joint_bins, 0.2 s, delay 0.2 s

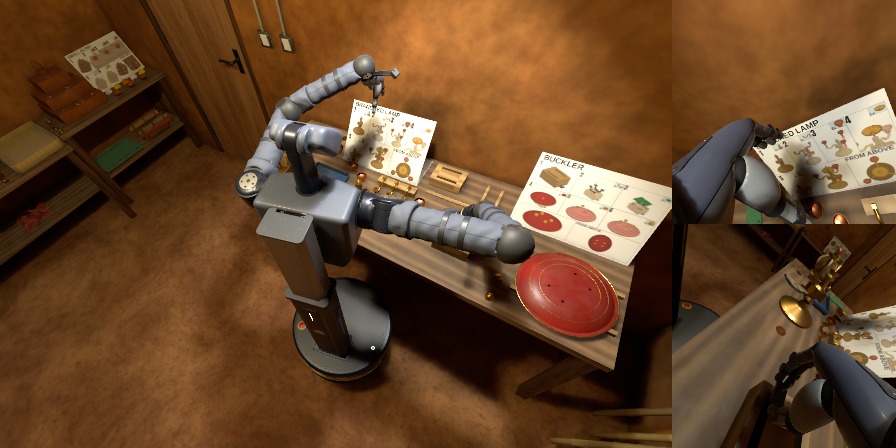R joints 48 109 -84 119 137 -46 -98, 268 -393 94, 1 6 -100, 25 97 6, 28, tips 15 26 125, 24 69 125, 7 69 125, -10 43 56, -22 42 51. L joints 103 3 -71 71 61 -97 62, 608 -54 413, 0 0 -100, -100 0 0, 96, tips 15 12 123, 21 -106 124, 4 -106 125, -13 -107 122, -28 -104 102. Torso joints 669. Base. Camera -499 -360 1165, 53 29 -80, 33 -94 -12

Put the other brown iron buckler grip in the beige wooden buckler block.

127 125 125 125 128 131 125 35 128 128 128 128 128 128 128 128 128 128 128 128 128 128 128 128 128 128 128 128 128 128 255 128 128 128 128 128 128 128 128 128 128 128 128 128 128 128 128 128 128 128
